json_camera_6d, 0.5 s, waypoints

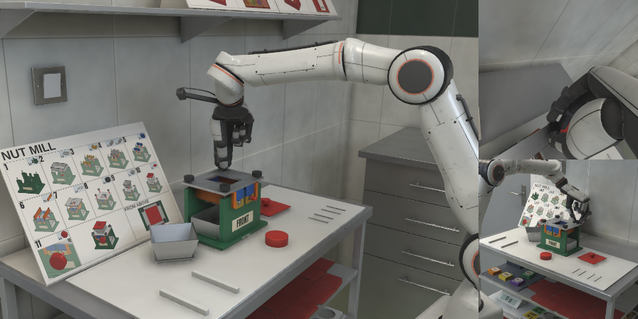R -45 6 1304, -3 95 32, 5 -32 95, 11, tips 16 50 175, 34 82 178, 7 83 177, -14 61 80, -31 60 72. Base. Camera 530, 2 -96 -27
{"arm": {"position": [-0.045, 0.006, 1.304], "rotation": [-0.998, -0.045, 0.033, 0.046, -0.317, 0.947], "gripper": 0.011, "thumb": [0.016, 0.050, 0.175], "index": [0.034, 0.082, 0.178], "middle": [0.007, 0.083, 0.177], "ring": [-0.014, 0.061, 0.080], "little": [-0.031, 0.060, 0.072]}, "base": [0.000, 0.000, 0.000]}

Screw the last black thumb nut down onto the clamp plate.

{"arm": {"position": [-0.046, 0.008, 1.305], "rotation": [-0.953, -0.105, 0.285, 0.304, -0.300, 0.904], "gripper": 0.000, "thumb": [0.035, 0.087, 0.160], "index": [0.029, 0.064, 0.170], "middle": [0.007, 0.067, 0.169], "ring": [-0.015, 0.061, 0.079], "little": [-0.030, 0.059, 0.073]}, "base": [0.000, 0.000, 0.001]}
